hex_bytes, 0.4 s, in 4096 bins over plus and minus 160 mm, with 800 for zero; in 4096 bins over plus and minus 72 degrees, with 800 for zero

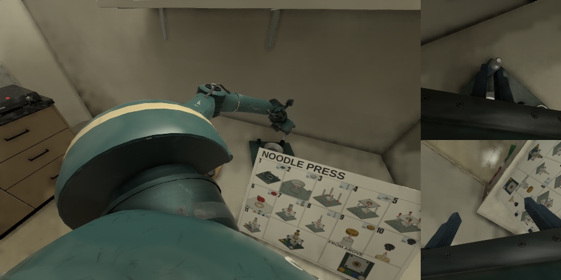R 382 228 -16, 0 100 0, -40 0 92, 110. L 378 476 603, 58 77 27, 43 -1 -90, 12. Base. Head 66 42. Camera 589, 0 66 75, 100 0 0

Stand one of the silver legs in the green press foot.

8008008008008008000007F380381F800800800FFD800800800800800
